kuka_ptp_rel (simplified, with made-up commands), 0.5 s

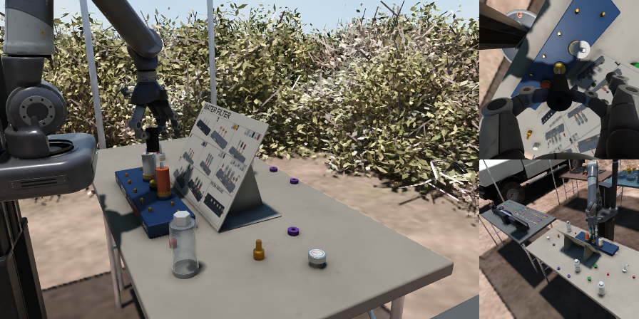R joints -10 2 30 135 -15 51 -18, 326 227 219, -1 0 -100, 70 71 -1, 31, tips 0 -28 157, 30 95 177, 0 26 160, -30 94 176. Torso joints 853. Base. Camera 256 -973 518, 27 91 -31, 96 -29 -2

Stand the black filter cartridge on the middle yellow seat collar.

PTP_REL {A1 -0.16, A2 1.25, A3 -0.11, A4 1.74, A5 0.35, A6 -4.72, A7 2.13}
GRIP(16.3)
